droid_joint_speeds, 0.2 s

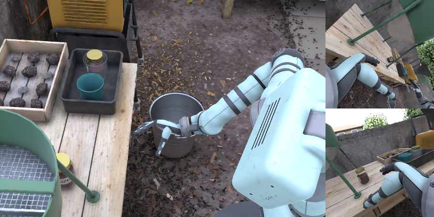R joints -30 67 -7 120 90 31 19, 381 -384 148, 64 62 -44, 72 -69 8, 81, tips 13 -10 103, 18 89 104, 3 90 105. L joints 18 65 -58 120 45 19 93, 348 98 154, -5 -99 10, -90 9 43, 81, tips 13 10 103, 18 -89 104, 3 -89 105. Torso joints 122. Camera 367 285 1093, -2 -65 -76, -100 -3 6

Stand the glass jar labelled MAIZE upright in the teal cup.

[0.42, 0.67, -0.01, -0.23, 0.50, -0.62, 0.13, 0.00, 0.000, 0.000, 0.000, 0.000, 0.000, 0.000, 0.000, 0.000, 0.000, 0.00, 0.00, 0.00, 0.00, 0.00, 0.00, 0.00, 0.00, 0.000, 0.000, 0.000, 0.000, 0.000, 0.000, 0.000, 0.000, 0.000, 0.000]
